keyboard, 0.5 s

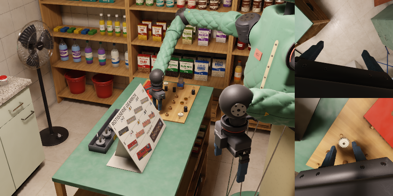R 33 1083 1756, 0 100 0, -55 0 84, 45. L 216 648 730, 0 100 0, 33 0 -94, 110. Base. Camera 1135, -1 50 86, 100 3 0

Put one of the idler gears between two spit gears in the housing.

R> f22 L> a1
